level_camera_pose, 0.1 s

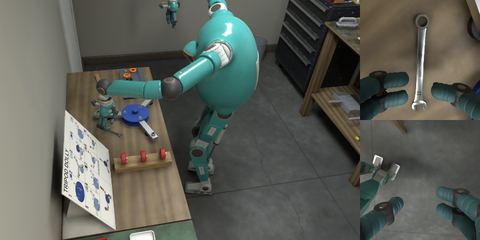R -2 977 2021, 0 100 0, -35 0 94, 40, tips 0 -29 145, 12 28 146, -12 28 146. L -284 1149 1249, 1 100 1, 46 -1 89, 24, tips 0 21 129, 12 -20 130, -12 -20 131. Base. Camera 1187, 3 66 75, 100 -5 0
R499744755500600500465500594040t500500500i500500500m500500500 L429787562501600501546499589024t500500500i500500500m500500500 B500500500

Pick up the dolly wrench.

R499744755500600500465500594039m500501500 L429788562501600501546499589020t500497499i500502499m500503499
